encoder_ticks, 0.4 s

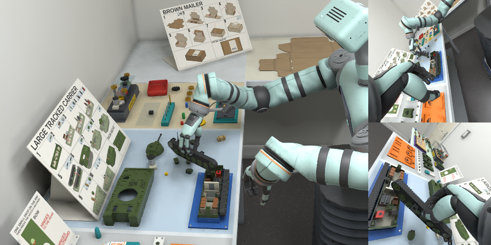R joints 79 16 -27 83 83 -107 37, 590 57 125, 1 1 -100, 59 80 1, 10, tips 11 28 104, 16 50 105, 3 50 105. L joints 79 127 -60 122 161 -68 -29, 391 351 202, 0 0 -100, -53 85 0, 26, tips 12 -20 104, 18 -59 106, 4 -59 105. Torso joints 149. Base. Camera 384 1183 919, 17 -84 -52, -99 -14 -9
2947,2225,1740,2995,2991,831,2473,10,11,28,104,16,50,105,3,50,105,2948,3488,1365,3437,3882,1273,1715,26,12,-20,104,18,-59,106,4,-59,105,149,0,0,2048

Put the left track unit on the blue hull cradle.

3012,2191,1608,3007,2866,783,2895,0,13,48,96,17,36,100,3,42,102,2948,3488,1366,3438,3882,1273,1716,26,13,-20,104,18,-58,105,4,-59,105,148,0,0,2048
